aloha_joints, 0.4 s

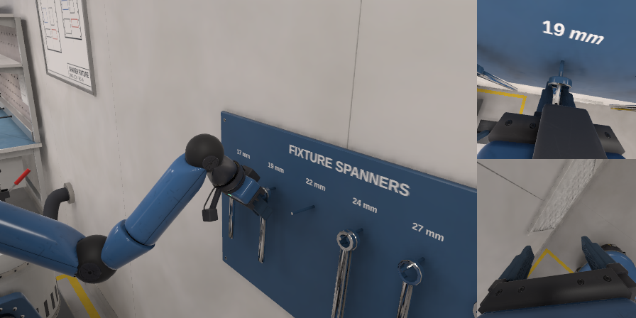R joints 0 0 103 0 -80 -136, 520 -216 896, 39 0 -92, -65 -71 -27, 94. L joints -32 56 85 -21 -103 20, 698 -72 1316, 67 0 -74, 0 -100 0, 17. Torso joints 768. Camera 154 -706 1732, 57 75 -33, 80 -60 0
[-0.550, 0.976, 1.480, -0.368, -1.790, 0.348, 0.19, 0.000, -0.003, 1.793, 0.000, -1.393, -2.366, 1.00, 0.768]

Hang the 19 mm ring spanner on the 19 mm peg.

[-0.550, 0.974, 1.484, -0.369, -1.791, 0.347, 0.43, 0.000, -0.003, 1.793, 0.000, -1.393, -2.366, 1.00, 0.768]
